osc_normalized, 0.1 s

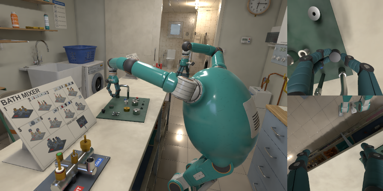R 346 -242 200, 0 -1 -100, 4 100 -1, 126, tips 0 -75 146, 12 74 147, -12 74 147. L 671 192 68, -3 1 -100, 98 21 -3, 22, tips 0 21 145, 12 -17 146, -12 -18 146. Base. Camera -323 987 501, 62 -71 -33, -74 -67 5

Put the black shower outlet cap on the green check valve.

[0.000, 0.000, 0.000, 0.000, 0.000, 0.000, -1.00, 0.000, 0.000, 0.000, 0.000, 0.000, 0.000, 0.000, 0.000, 0.000, 0.000, 0.000, 0.000, 0.000, 0.000, 0.000, 0.89, 0.000, 0.000, 0.000, 0.000, 0.000, 0.000, 0.000, 0.000, 0.000, -0.030, 0.077, 0.061]
